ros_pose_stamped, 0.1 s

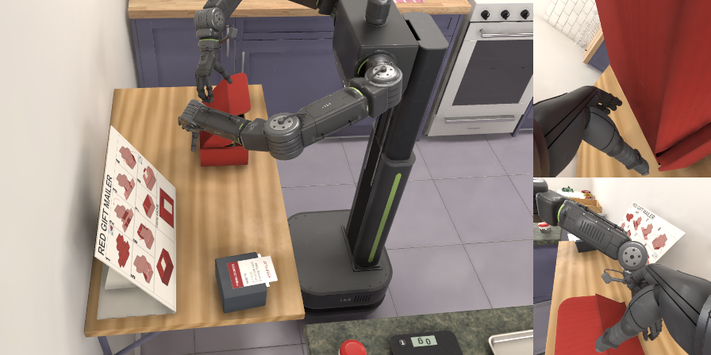R 500 41 246, -43 26 -87, 64 76 -9, 81, tips 13 -10 103, 17 88 105, 3 89 105, -10 90 102, -23 87 86. L 590 50 69, 14 -1 -99, -3 100 -2, 81, tips 13 11 103, 18 -89 104, 3 -90 105, -11 -90 102, -24 -88 86. Base. Camera 565 1305 1200, -12 -68 -72, -99 12 5
right_pose: {position: {x: 0.4998, y: 0.0411, z: 0.2462}, orientation: {x: -0.344, y: -0.903, z: -0.048, w: 0.254}}
right_gripper: {position: 0.0806}
right_thumb: {thumb_x: 0.0127, thumb_y: -0.0102, thumb_z: 0.1032}
right_index: {index_x: 0.0173, index_y: 0.0881, index_z: 0.1046}
right_middle: {middle_x: 0.0035, middle_y: 0.0893, middle_z: 0.1051}
right_ring: {ring_x: -0.0105, ring_y: 0.0903, ring_z: 0.1024}
right_little: {little_x: -0.0232, little_y: 0.0868, little_z: 0.0863}
left_pose: {position: {x: 0.5902, y: 0.0503, z: 0.0686}, orientation: {x: -0.017, y: 0.997, z: -0.007, w: 0.069}}
left_gripper: {position: 0.0806}
left_thumb: {thumb_x: 0.0129, thumb_y: 0.0108, thumb_z: 0.1032}
left_index: {index_x: 0.0179, index_y: -0.0888, index_z: 0.1043}
left_middle: {middle_x: 0.0033, middle_y: -0.0898, middle_z: 0.1054}
left_ring: {ring_x: -0.0108, ring_y: -0.0899, ring_z: 0.1022}
left_little: {little_x: -0.0238, little_y: -0.0876, little_z: 0.0859}
base: {forward: 0.0000, left: 0.0000, turn_left: 0.000}

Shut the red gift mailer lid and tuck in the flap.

right_pose: {position: {x: 0.4886, y: 0.0414, z: 0.2349}, orientation: {x: -0.343, y: -0.906, z: -0.052, w: 0.243}}
right_thumb: {thumb_x: 0.0127, thumb_y: -0.0103, thumb_z: 0.1031}
right_index: {index_x: 0.0182, index_y: 0.0889, index_z: 0.1043}
right_middle: {middle_x: 0.0035, middle_y: 0.0887, middle_z: 0.1050}
right_little: {little_x: -0.0235, little_y: 0.0877, little_z: 0.0853}
left_pose: {position: {x: 0.5854, y: 0.0505, z: 0.0672}, orientation: {x: -0.017, y: 0.997, z: -0.007, w: 0.075}}
left_thumb: {thumb_x: 0.0129, thumb_y: 0.0108, thumb_z: 0.1034}
left_index: {index_x: 0.0179, index_y: -0.0891, index_z: 0.1045}
left_middle: {middle_x: 0.0033, middle_y: -0.0899, middle_z: 0.1054}
left_ring: {ring_x: -0.0107, ring_y: -0.0894, ring_z: 0.1023}
left_little: {little_x: -0.0238, little_y: -0.0878, little_z: 0.0861}
base: {forward: 0.0000, left: -0.0001, turn_left: 0.000}
